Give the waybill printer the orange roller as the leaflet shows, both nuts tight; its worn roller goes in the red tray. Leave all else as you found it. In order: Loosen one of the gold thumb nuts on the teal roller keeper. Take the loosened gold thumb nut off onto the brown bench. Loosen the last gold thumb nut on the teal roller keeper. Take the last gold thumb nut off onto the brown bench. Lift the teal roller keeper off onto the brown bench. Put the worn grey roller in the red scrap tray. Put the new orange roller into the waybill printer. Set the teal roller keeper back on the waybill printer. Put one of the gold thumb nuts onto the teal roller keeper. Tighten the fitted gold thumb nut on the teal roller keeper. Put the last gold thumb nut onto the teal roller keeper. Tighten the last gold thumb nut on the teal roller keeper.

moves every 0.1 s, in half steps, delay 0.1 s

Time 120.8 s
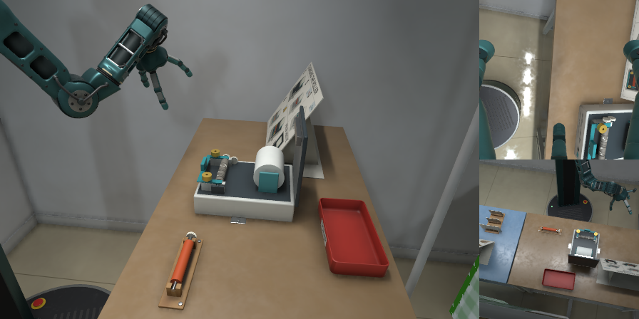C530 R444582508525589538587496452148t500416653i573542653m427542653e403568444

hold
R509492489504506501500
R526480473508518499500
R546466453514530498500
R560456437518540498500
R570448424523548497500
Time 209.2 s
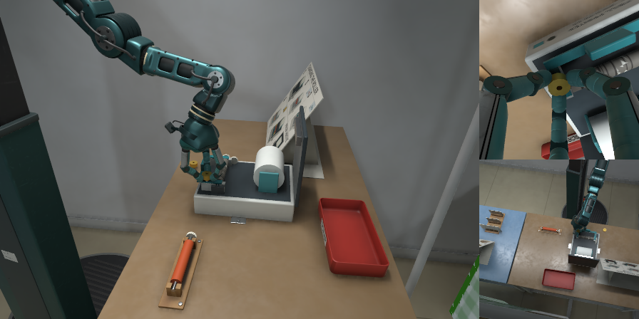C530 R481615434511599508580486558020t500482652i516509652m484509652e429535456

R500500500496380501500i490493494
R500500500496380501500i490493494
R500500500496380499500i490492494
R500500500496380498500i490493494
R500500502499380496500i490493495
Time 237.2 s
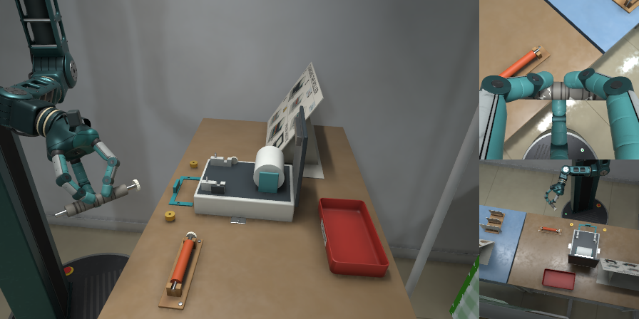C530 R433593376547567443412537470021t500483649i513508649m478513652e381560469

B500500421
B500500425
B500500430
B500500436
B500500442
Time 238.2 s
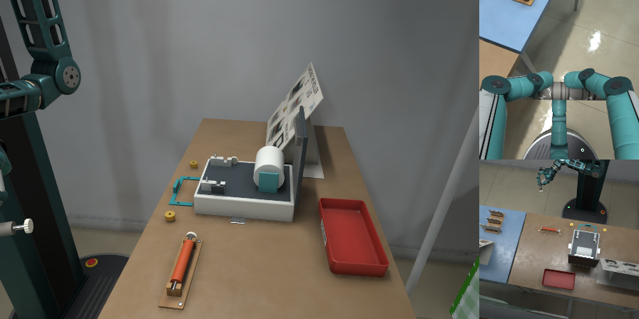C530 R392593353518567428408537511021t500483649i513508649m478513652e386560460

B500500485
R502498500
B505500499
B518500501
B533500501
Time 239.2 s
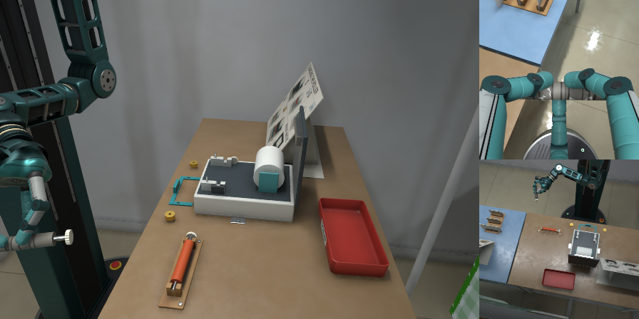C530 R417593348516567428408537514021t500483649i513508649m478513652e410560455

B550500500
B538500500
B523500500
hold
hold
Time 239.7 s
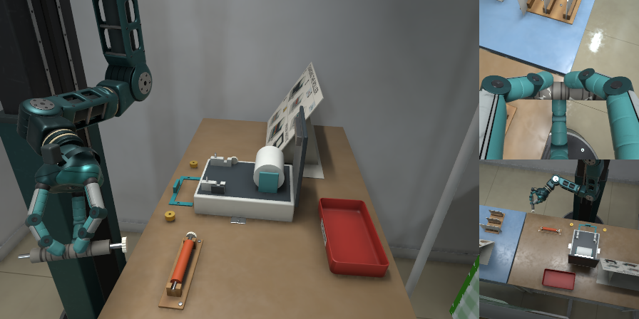C530 R438593345516567428408536514021t500483649i513508649m478513652e433560452

hold
hold
hold
hold
R529496508502492500500
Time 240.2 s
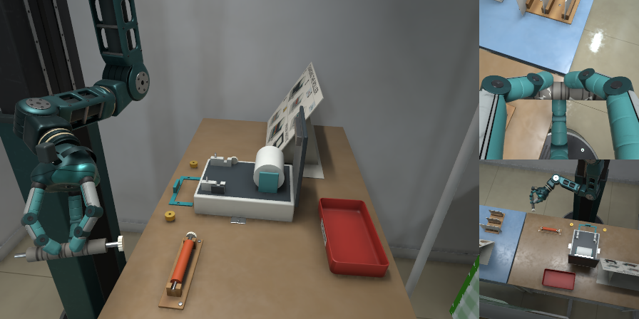C530 R436593345516567428408537514021t500483649i513508649m478513652e433560452

R552492519504484501500
R581488528504476501500
R605486533506470503500
R620484537506464503500
R624484538506464503500
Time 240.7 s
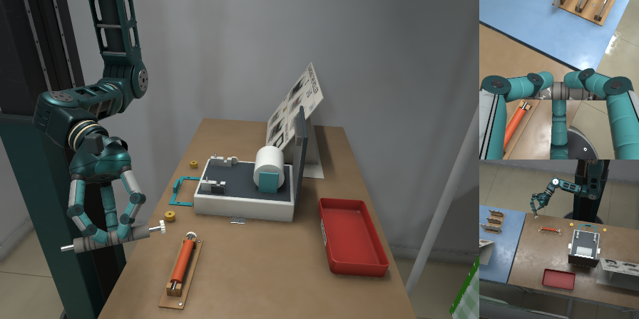C530 R455590351527570434406535498021t500484649i513508649m478513652e432560454

R624484538506464503500
R624484538506462503500
R622484538506462503500
R622484538508464503500
R624484536508464503500
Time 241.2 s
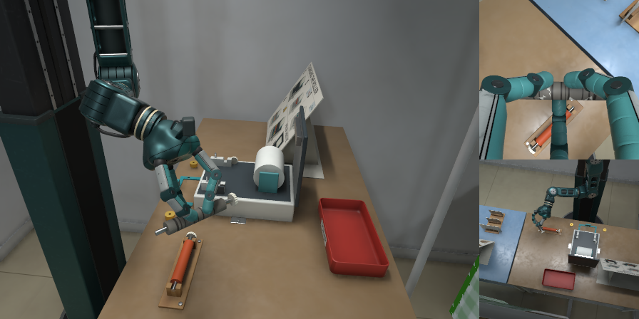C530 R487587362544574449410532470021t500484649i513508649m478513652e429560450

R626484536506462503500
R626482536506462503500
R626482538505462505500
R624482538505464507500
R624484540505464509500
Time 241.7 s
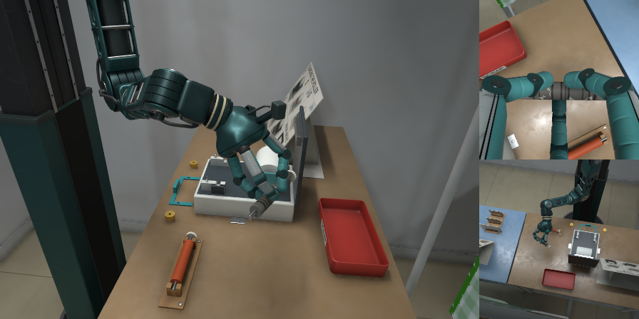C530 R522583373553579470424530443021t500484649i513508649m478513652e440559431

R625484544506462513500
R625486548508462519500
R624488554509462527500
R619490559510462534500
R603492559508466535500
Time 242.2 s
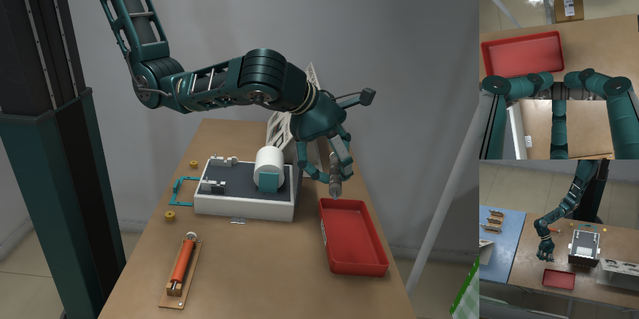C530 R554580387542590493441521422021t500484649i513508649m478513652e468547416

R586494555504470535500
R572496549502474532500
R559494542501480526500
R546496532501486520500
R533498524500488516500
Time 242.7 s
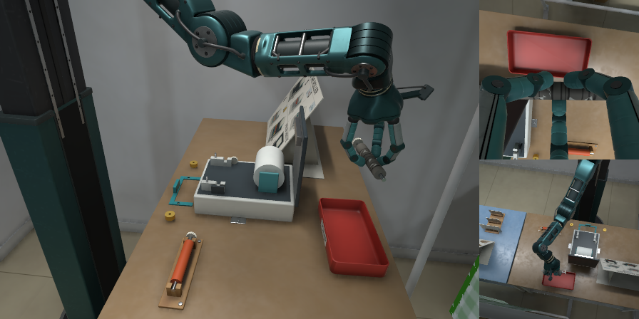C530 R570580398519598500454509412021t500483649i513508649m478513652e490527413

R518498514
hold
R498500500500500500500
hold
hold
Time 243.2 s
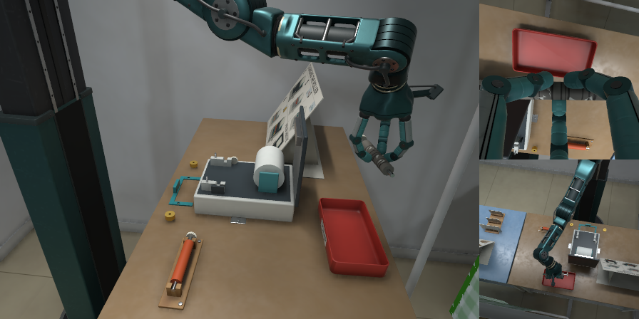C530 R573579401514599501457507410021t500484649i513508649m478513652e498516412

R500502500
R500508500e502506500
R500518500e502516500
R500528500e500530500
R500538500e502538500
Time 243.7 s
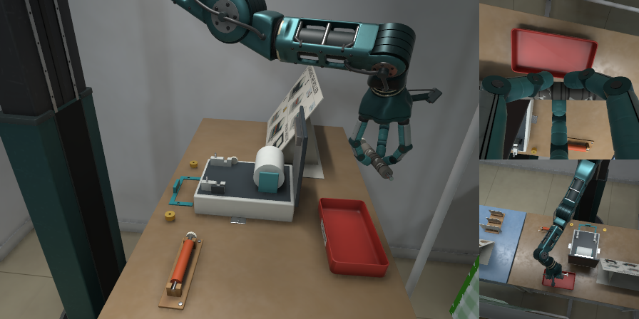C530 R573582401514599501457507410021t500484649i513508649m478513652e499517412

R500548500e502540500
R500552500e502538498
R500546500e502538500
R500540500e502538500
R500538500e500538500
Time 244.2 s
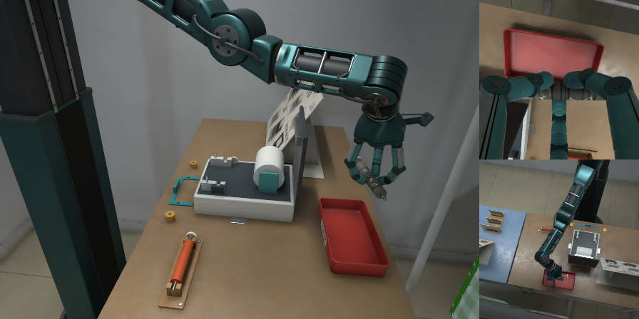C530 R573595400514599501457507410021t500484649i513508649m478513652e499528412

R500538500e500540500
R500540500e500542500
R500540500e500542500
R500538500e500542500
R500540500e500542500
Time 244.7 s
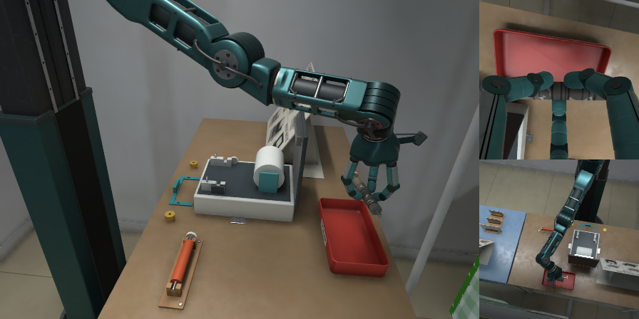C530 R573605400514599501457507410021t500484649i513508649m478513652e499537412

R500542500e502542500
R500544500e500542500
R500542500e500542500
R500538500e500542500
R500538500e500542500
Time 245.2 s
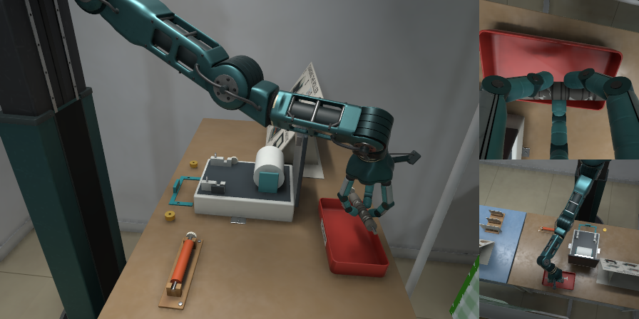C530 R573617400514599501457507410021t500484649i513508649m478513652e499550412

R500540500e500542500
R500542502e500542500
R500540500e500542500
R500538500e500544500
R498530500e498548500
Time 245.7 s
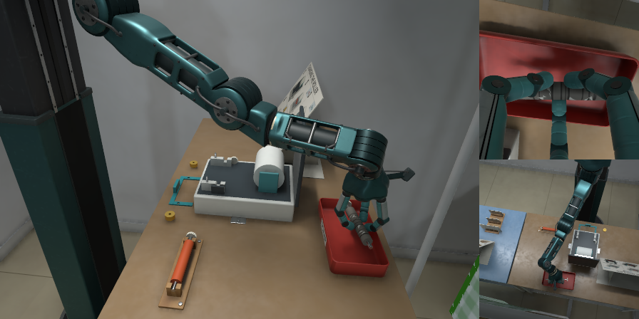C530 R573626401514599501457507410021t500484649i513508649m478513652e499558412

R498518500e498536502
Re500516500
R500500500
hold
hold
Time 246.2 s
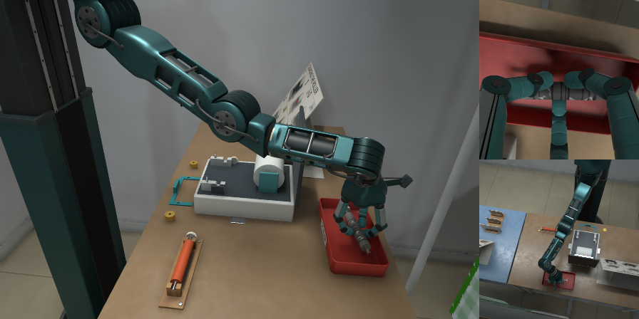C530 R573629400514599501457507410021t500484649i513508649m478513652e498565412

R500504502
R494516501
R488528502
R490528501
R496522501
R498516500
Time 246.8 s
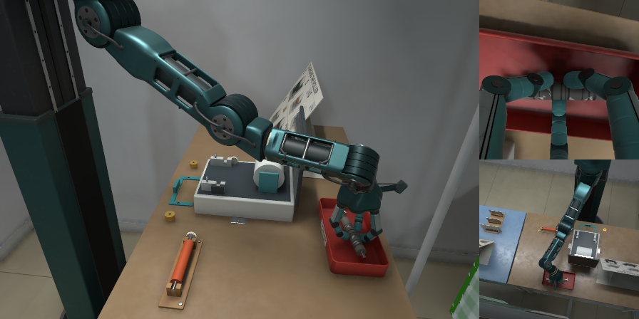C530 R572634401514599501457507410021t500484649i513508649m478513652e497567412

R498514500
R500508500
hold
hold
Rt500504498i493496496
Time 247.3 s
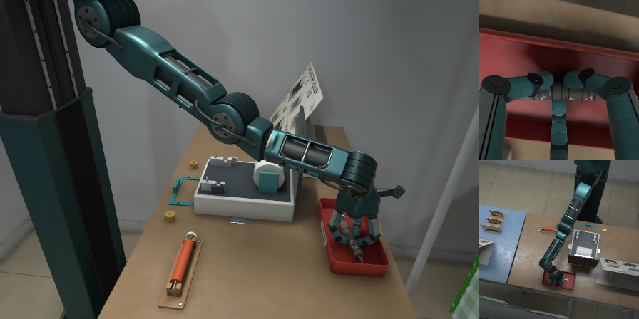C530 R572637401514599501457507410021t500484649i513508649m478513652e498566412

Rt500500499i497498498m511493495
R500500500t500493502i505503502m503498499
Rt500488503i511506503m497502500
Rt500488503i512507503
Rt500491502i510506502m496502500
Rt500497501i504502501m497502501
R500500500
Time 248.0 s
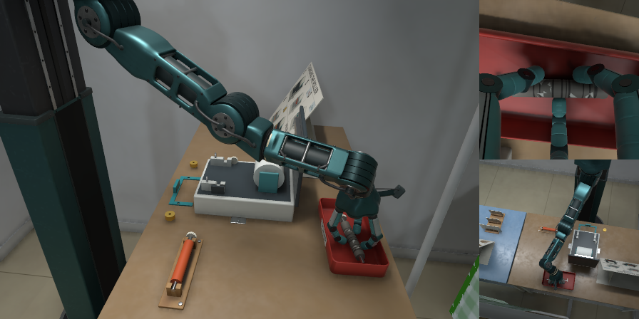C530 R572637401514599501457507410042t500470653i526515652m476514652e498566412

R500496500t500501500m498501501
R500478500m498501501
R500454500
R497424494499494494500t500501500m501500500
R490410483498486486500
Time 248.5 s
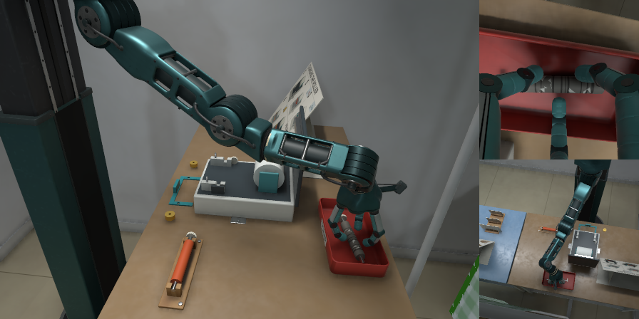C530 R572630401514599501457507410043t500470653i526515653m474515653e496570413

R478426463491470463500
R466452449483456441500
R459474440473450428500
R459478438461450423500
R459482442449450427500
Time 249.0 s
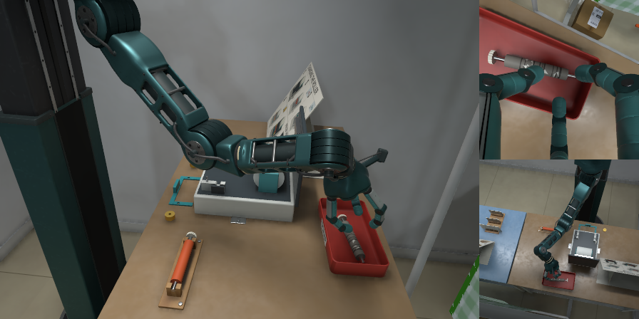C530 R567616391549587499486506401042t500471653i526515653m475515653e483583410

R458484448435450437500
R457488456423450456500
R456494464413448473500
R457496474405448488500
R456498480400448495500
